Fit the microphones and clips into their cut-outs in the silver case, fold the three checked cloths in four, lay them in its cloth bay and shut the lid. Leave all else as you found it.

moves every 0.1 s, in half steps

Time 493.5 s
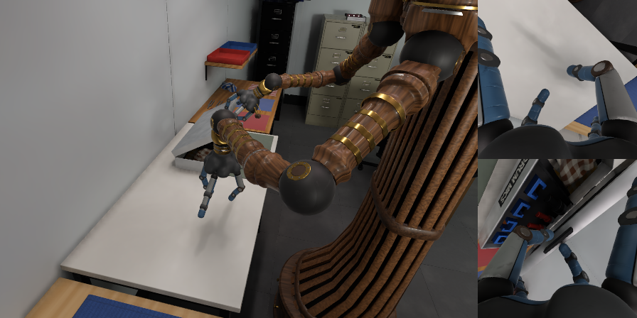C532 R498652604429569515432428514022t500476679i646500658m500518676r354500658e643601636 L495667459500600500592500461059t500540679i644500660m500461679r354500658e540586365

R504528499500500503500m503521510
R500524500m503522510e502504496
R497518503m503524511
Rm503526511
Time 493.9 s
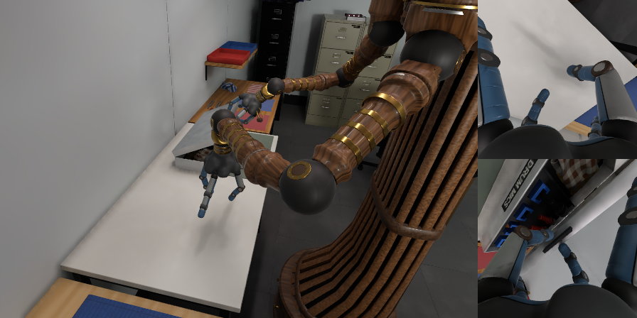C532 R500655603428567515434426514021t500476679i646500658m500517676r354500658e646603634 L495667458500600500592500461059t500540679i644500660m500461679r354500658e540585366

Rm503527511
Rm503529511
Rm503531512
R493510501500500500500m503532512
R496512501m503533512
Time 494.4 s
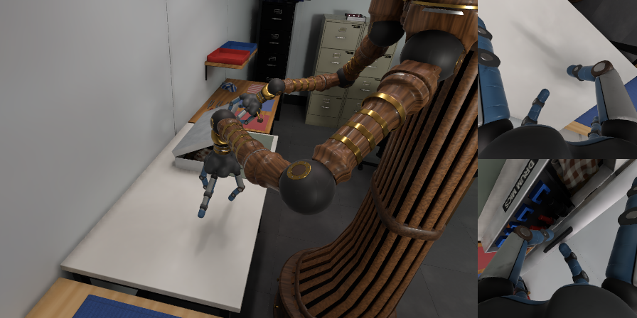C532 R501656603428567515434426514022t500476679i646500658m500518676r354500658e647603634 L495667459500600500592500461059t500540679i644500660m500461679r354500658e540586366

R499516501500500500500m503534511
R500518500501498501500m503534511
R503524500501500501500
R504528499501500501500
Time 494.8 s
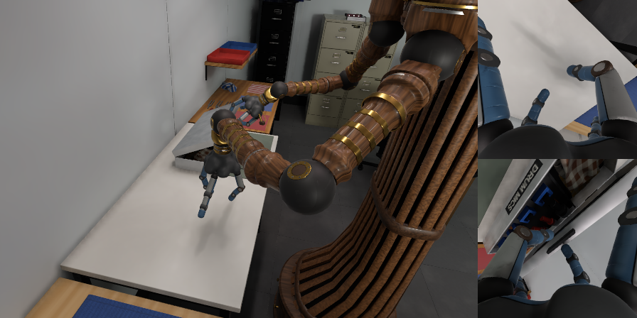C532 R503658603426565516437424514030t500476679i646500658m500526680r354500658e651605632 L495667458500600500592500461059t500540679i644500660m500461679r354500658e540586366

R503530500500500503500
R503532500500500503500
R501532501503500503500m503526507
R500532500501500501500m503525507
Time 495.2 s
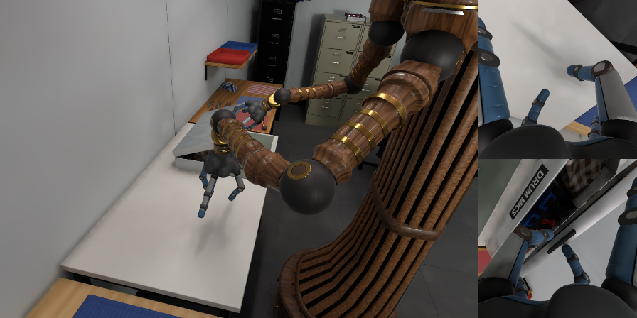C532 R506663602422561517440421513032t500476679i646500658m500528681r354500658e657609627 L495667458500600500592500461059t500540679i644500660m500461679r354500658e540586366

R499530501500500503500m503524507e500506494
R499530501500500503500m503523507e497500500
R499532501501498501500m503522507e494500503
R497530500501498501500m503521507e494500503
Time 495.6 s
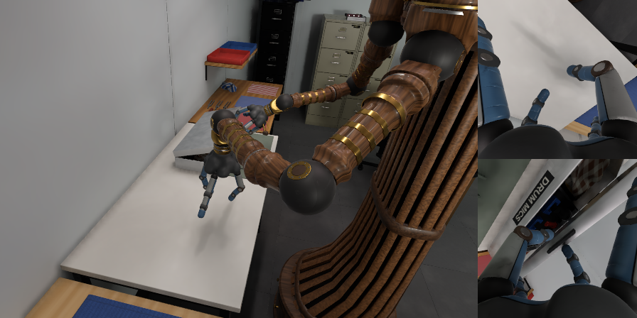C532 R508668602420558517444418512031t500476679i646500658m500527680r354500658e660610625 L495667458500600500592500461059t500540679i644500660m500461679r354500658e540586366

R497530503501500501500e493500501
R497530503500500503500m504521507e493500501
R497530500500500503500m503521507e493502501
R497528500500500503500e492504500
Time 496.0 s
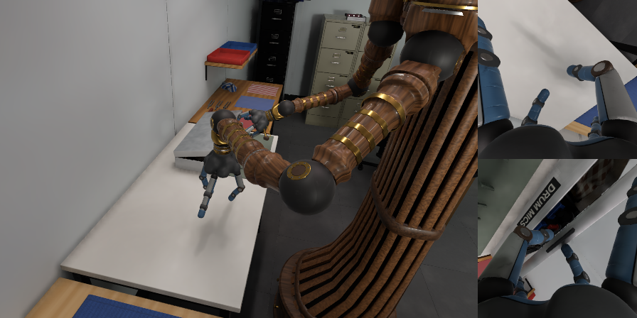C532 R509673601418554517447416512029t500476679i646500658m500525679r354500658e662611624 L495667459500600500592500461059t500540679i644500660m500461679r354500658e540586366

R496528501501500504500e492504497
R496528501503500503500e493504496
R496528501503500503500e493506496
R496526501501500504500e493508496
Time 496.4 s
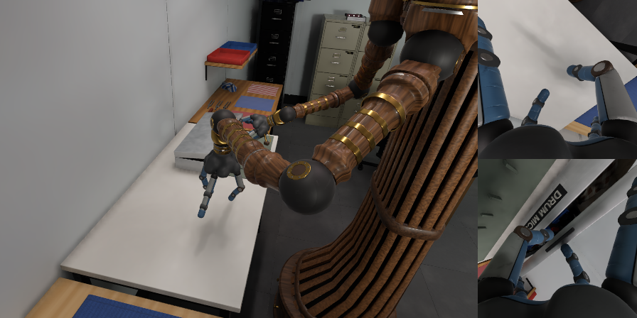C532 R510678601416551518451414510028t500476679i646500658m500524679r354500658e664613622 L495667459500600500592500461059t500540679i644500660m500461679r354500658e540586366

R496524501500498503500m503522508e492506497
R494520500500498503500e489504500
R493514501e486500505
R493512501501500501500m503523508e483496508
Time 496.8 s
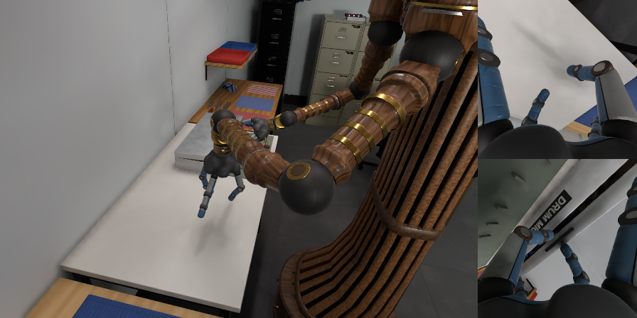C532 R511682601414548518453412510027t500476679i646500658m500523679r354500658e665614621 L495667459500600500592500461059t500540679i644500660m500461679r354500658e540586365

R493506501e483496508
hold
Rm503524508
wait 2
R491502503m503525508
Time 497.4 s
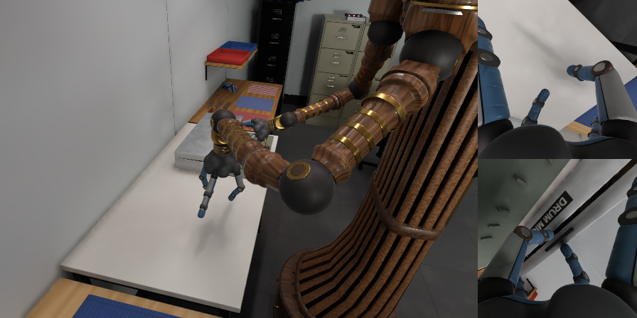C532 R511682601414548518453412510027t500476679i646500658m500523679r354500658e664614621 L495667459500600500592500461059t500540679i644500660m500461679r354500658e540586365

R491504503e480492513
R493504501e475488520
R491506503e475488520
R491506503e475490518
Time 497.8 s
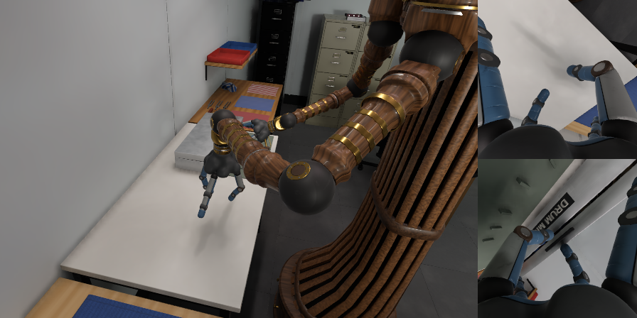C532 R511684601414548518453412510027t500476679i646500658m500523679r354500658e662612623 L495667459500600500592500461059t500540679i644500660m500461679r354500658e540586365

R491504503m503525508e475490515
R491504503m503526508e474490516
R491504503e474490516
R490504501e477492513
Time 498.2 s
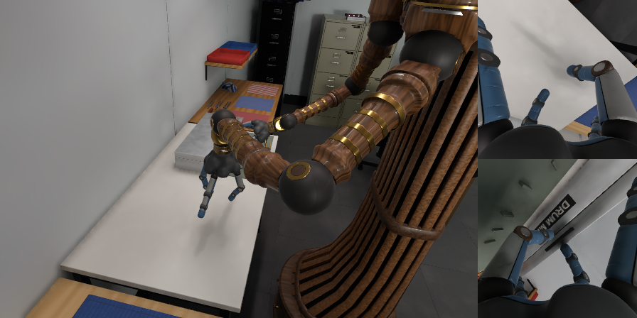C532 R511684601414548518453412510027t500476679i646500658m500523679r354500658e660610626 L495667459500600500592500461059t500540679i644500660m500461679r354500658e540586365

R489504502e481496506
R490504504e484500504
R490506504m503526508e484500504
Re483500505
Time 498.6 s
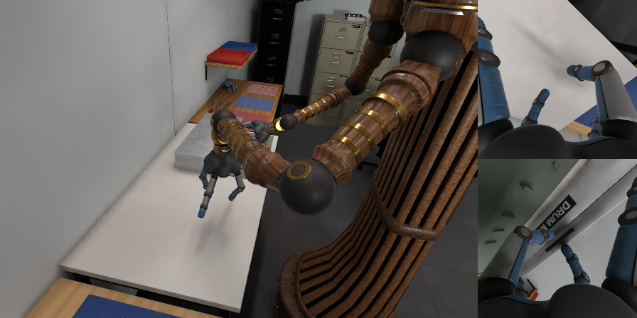C532 R512685601414547518454412510029t500476679i646500658m500525679r354500658e660610626 L495667458500600500592500461059t500540679i644500660m500461679r354500658e540586366

R489504502
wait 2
Rm503524508
hold
Rm503523508
hold
Rt500498500m503525508
R491502503t500493500m503531507
R499502501t500487500m503539505
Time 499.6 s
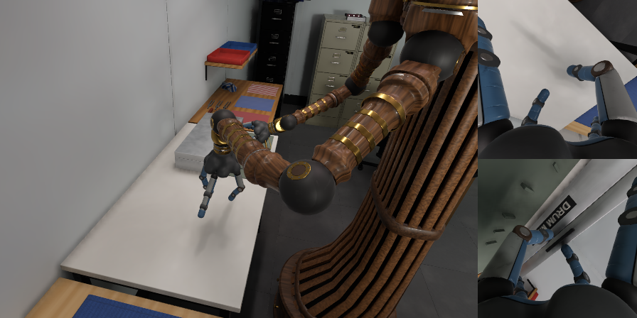C532 R512685601414547518454412510033t500474679i646500658m500526679r354500658e660610626 L495667459500600500592500461059t500540679i644500660m500461679r354500658e540586366

R507498499t500484500m503546503e492486515
R519494496t500483500m503551501e491472528
R528486495500500494500t500483500m503550497e492462535
R534478493499500490500t500487500m503538495e491454541
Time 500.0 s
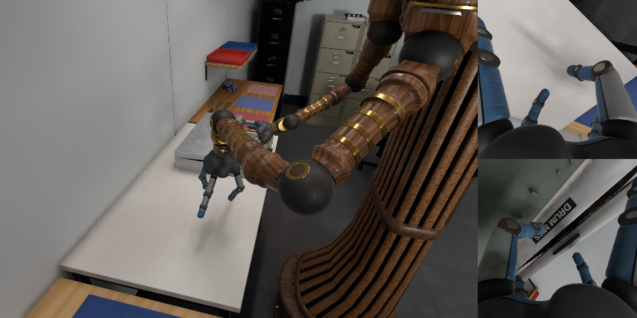C532 R516684600415549518452413510101t500453679i646500658m502573681r354500658e661606630 L494667458500600500592500462059t500540679i644500660m500461679r354500658e540586365

R533468494496500484500m498491499e481442550
R521456497495500480500m497474501
R514450498497500479500m497471502
R511448498497498479500m499484500e454430551
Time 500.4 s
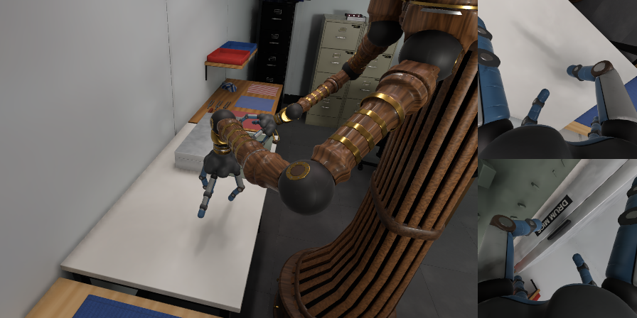C532 R521676599422560517441420513097t500446679i646500658m500562679r354500658e656592641 L495667459500600500592500461059t500540679i644500660m500461679r354500658e540586365

R509448497497498479500e456434544
R509448497495500477500
R511448498495500477500
R511448498497500479500m500499500
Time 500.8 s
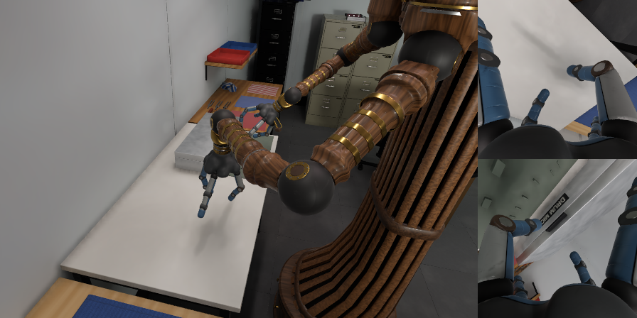C532 R524665598432572514429431515091t500445679i646500658m500556679r354500658e647577650 L495667459500600500592500461059t500540679i644500660m500461679r354500658e540586365

R509452497498500480500
R507458496498500483500
R506468497498500486500
R504478499499500490500
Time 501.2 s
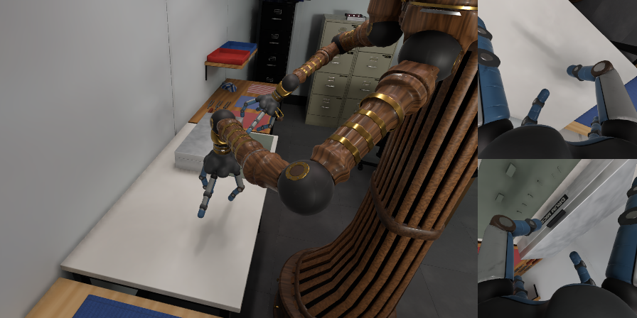C532 R526657598442581512421441517090t500445679i646500658m500555679r354500658e639563655 L495667459500600500592500461059t500540679i644500660m500461679r354500658e540586365

R501488499
hold
hold
hold
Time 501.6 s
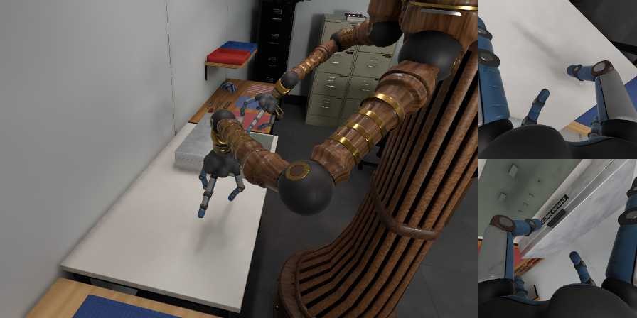C532 R526656598444582512420442517090t500445679i646500658m500555679r354500658e638562655 L495667459500600500592500461059t500540679i644500660m500461679r354500658e541586365

hold
hold
hold
hold
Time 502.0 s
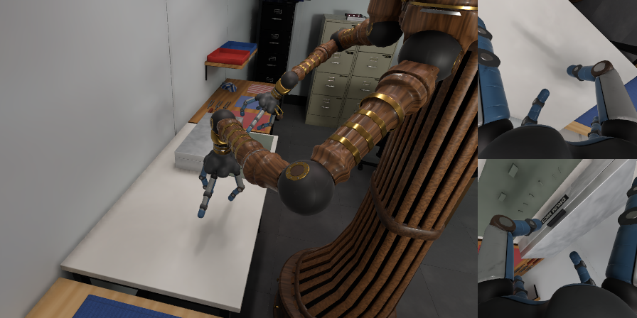C532 R526656598444582512420442517090t500445679i646500658m500555679r354500658e638562655 L495667459500600500592500461059t500540679i644500660m500461679r354500658e541586365

hold
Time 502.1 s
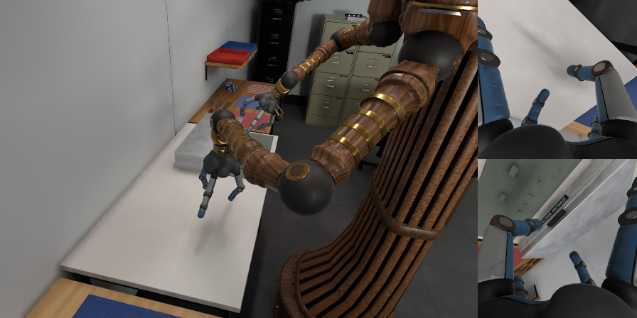C532 R526656598444582512420442517090t500445679i646500658m500555679r354500658e638562655 L495667459500600500592500461059t500540679i644500660m500461679r354500658e541586365

hold
hold
hold
hold
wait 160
done
